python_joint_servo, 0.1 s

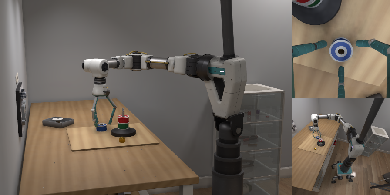R joints 101 70 -93 94 -89 91 -130, 528 -386 49, 0 0 -100, 89 -45 0, 75, tips 0 -43 199, 39 22 199, -38 22 199. Torso joints 263. Base. Camera 1322 1380 538, -51 -84 -18, -86 52 -1
arm.servo_j([1.755, 1.228, -1.625, 1.639, -1.552, 1.581, -2.261])
arm.gripper.move(0.075)
arm.move_thumb(0.000, -0.043, 0.199)
arm.move_index(0.039, 0.022, 0.199)
arm.move_middle(-0.038, 0.022, 0.199)
torso.move(0.263)
base.move(0.000, 0.000, 0.000)

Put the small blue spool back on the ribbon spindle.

arm.servo_j([1.770, 1.232, -1.678, 1.645, -1.552, 1.540, -2.259])
arm.gripper.move(0.066)
arm.move_thumb(0.000, -0.038, 0.199)
arm.move_index(0.034, 0.020, 0.199)
arm.move_middle(-0.034, 0.019, 0.199)
torso.move(0.261)
